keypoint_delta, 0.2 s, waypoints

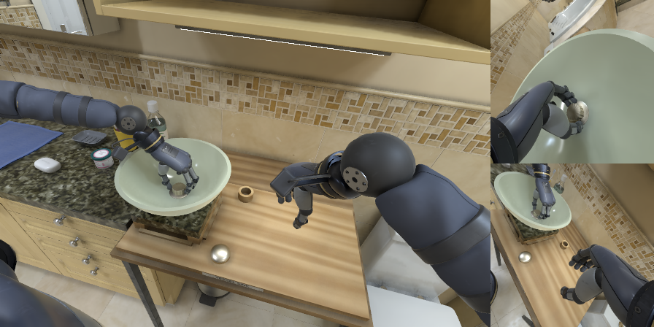R 115 348 300, 0 100 1, -29 -1 96, 47, tips 15 15 124, 21 78 125, 4 78 125, -13 79 122, -27 80 110. L -159 489 485, 0 100 0, -99 0 11, 39, tips 15 -19 124, 24 -74 125, 6 -73 126, -10 -40 65, -21 -38 58. Camera 1481, 5 62 78, 100 -7 0

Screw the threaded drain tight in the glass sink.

R501500500501501495499501504t500499500i500500500m500500500r500500500l500500500 L500499499506500484496500516t500500500i500501500m500500500r500500501l500499501
